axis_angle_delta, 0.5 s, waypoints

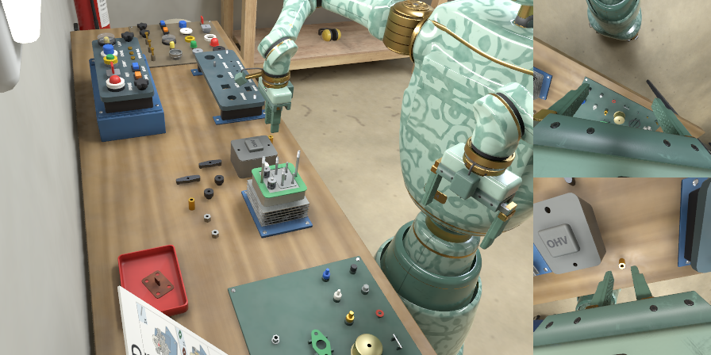R 313 -406 69, -1 -1 -100, -29 -96 1, 31. L 339 137 198, 0 -1 -100, 0 100 -1, 110. Base. Camera 958 368 740, -49 -59 -65, -80 59 6

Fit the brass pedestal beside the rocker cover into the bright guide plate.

right position: 0.0 0.0 -0.7; rotation: 0.26 -0.42 -0.87 0.2; gripper: 2.6
left position: 0.0 0.0 0.0; rotation: 0.96 0.28 0.01 0.5
